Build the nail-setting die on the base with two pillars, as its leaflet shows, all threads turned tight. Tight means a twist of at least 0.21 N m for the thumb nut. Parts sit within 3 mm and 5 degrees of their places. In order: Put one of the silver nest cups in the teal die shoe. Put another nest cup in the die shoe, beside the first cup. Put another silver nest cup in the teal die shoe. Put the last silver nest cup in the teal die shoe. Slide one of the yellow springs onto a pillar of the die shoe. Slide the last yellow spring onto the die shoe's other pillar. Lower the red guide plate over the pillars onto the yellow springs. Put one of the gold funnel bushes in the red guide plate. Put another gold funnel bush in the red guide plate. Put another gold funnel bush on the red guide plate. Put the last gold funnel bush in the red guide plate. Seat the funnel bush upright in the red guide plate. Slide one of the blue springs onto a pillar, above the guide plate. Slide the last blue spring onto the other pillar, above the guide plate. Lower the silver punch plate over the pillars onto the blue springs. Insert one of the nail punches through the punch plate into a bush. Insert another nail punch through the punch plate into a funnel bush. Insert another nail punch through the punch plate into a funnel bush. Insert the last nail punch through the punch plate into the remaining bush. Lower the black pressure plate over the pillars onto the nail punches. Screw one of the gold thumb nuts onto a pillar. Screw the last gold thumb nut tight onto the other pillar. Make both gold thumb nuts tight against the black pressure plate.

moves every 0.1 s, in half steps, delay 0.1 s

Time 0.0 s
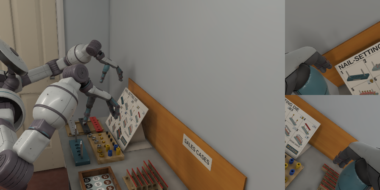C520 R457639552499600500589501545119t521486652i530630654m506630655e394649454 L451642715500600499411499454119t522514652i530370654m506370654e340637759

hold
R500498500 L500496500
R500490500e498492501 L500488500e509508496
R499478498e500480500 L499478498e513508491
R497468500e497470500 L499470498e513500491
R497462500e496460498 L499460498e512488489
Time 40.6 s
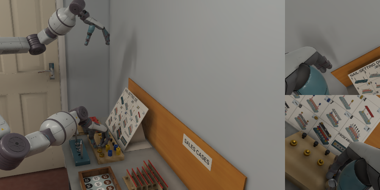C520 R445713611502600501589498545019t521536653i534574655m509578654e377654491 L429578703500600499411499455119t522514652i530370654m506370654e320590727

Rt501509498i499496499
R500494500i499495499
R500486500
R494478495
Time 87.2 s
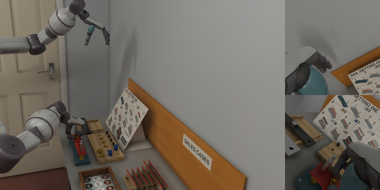C520 R411707619503600503578496563011t524535634i526581636m509554590e374653486 L429578703500600499411499455119t522514652i530370654m506370654e320590727

R549478531500494500500
R573482543500492500500m500500501e539486544
R589490552500490500500e543484556
R593498554500490500500e539486558
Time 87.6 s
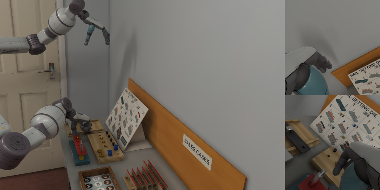C520 R420703624504600503576496565012t524535634i526581636m509554592e379652492 L429577703500600499411499455119t522514652i530370654m506370654e320590727

R590510553502490499500
R582518549502490499500i500500499
R564530538502492499500
R549532527502494499500
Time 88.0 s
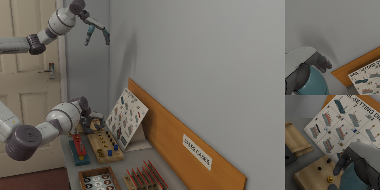C520 R438704635503600503571496571012t524535634i526581636m509554593e386650504 L429578703500600499411499455119t522514652i530370654m506370654e320590727

R525532514
R511524505
R501512502
hold
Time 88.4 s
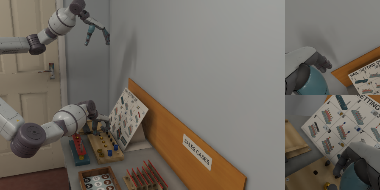C520 R445710638503600503569496572012t524535634i526581635m509554593e387651509 L429578703500600499411499455119t522514652i530370654m506370654e320590727

R500500500
hold
hold
R500512500500498500500
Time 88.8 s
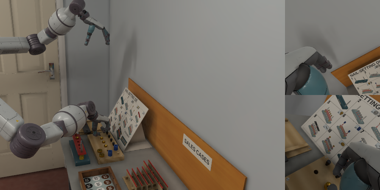C520 R445711638503600503569495572012t524535634i526581635m509554593e387651509 L429578703500600499411499455119t522514652i530370654m506370654e320590727

R499524498
R497538500
R500538500t500501500i500499500
R500532500t500504499i501495500
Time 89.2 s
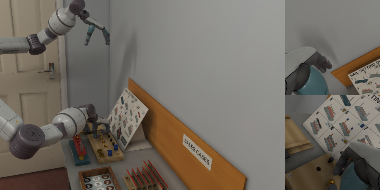C520 R444716638503600503568495573012t524535634i526581635m509554593e386652510 L429578703500600499411499455119t522514652i530370654m506370654e320590727

R500520500t500504500
R500510500i501495500
Ri500495500
Ri500495500
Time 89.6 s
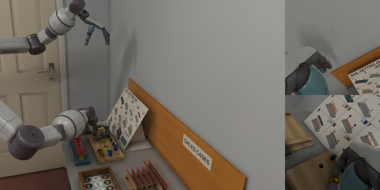C520 R444719638503600504568495573005t524539633i527576635m509554593e385654510 L429577703500600499411499455119t522514652i530370654m506370654e320589727

Rt500498500i500499500
Rt500503498i501495497m500500498
Rt501510496i502491495m500499496
Rt501514494i502487493
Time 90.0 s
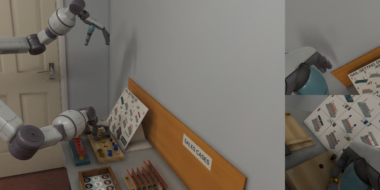C520 R445719639503600504568495573005t524539632i527574635m509554592e385654510 L429578703500600499411499455119t522514652i530370654m506370654e320590727

Rm500500496
Rt502515494i503486493m500500496
Rm500500496
Rm500500496
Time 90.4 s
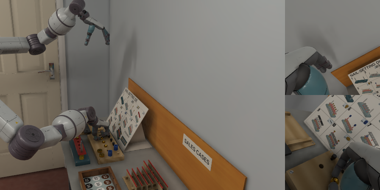C520 R445719639503600504568495573004t524540632i527574635m509554586e385654510 L429578703500600499411499455119t522514652i530370654m506370654e320590727

hold
Rt502514494i502485493m500500496
R500502500
R500494500e508490497
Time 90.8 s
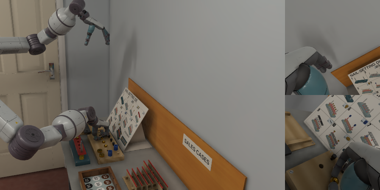C520 R445719639503600504568495573003t524540633i528574635m509554582e385654510 L429578703500600499411499455119t522514652i530370654m506370654e320590727

R499484498m500501498e509488496
R500472497
R493460493t502512495i501487493m500502498
R483448483500502500500t502508496i501491495
